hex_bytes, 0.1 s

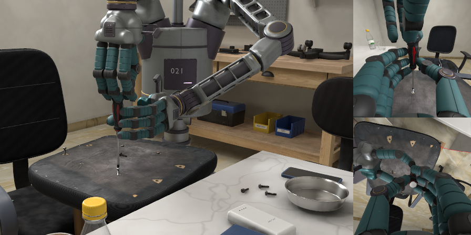R -155 235 1230, -1 100 0, -35 -1 -94, 20, tips 0 -21 231, 37 7 232, 0 27 234, -37 17 233. L -163 329 1238, -60 1 -80, -80 0 60, 18, tips 0 27 232, 37 -25 234, 0 -20 235, -37 -13 234. Camera 461, 0 25 97, 100 -1 0

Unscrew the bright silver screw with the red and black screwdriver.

7F47E17FF80280456FF9F8008008008008008008008008008008008008008028017FF800800FC2800800800800800800800800800800800800
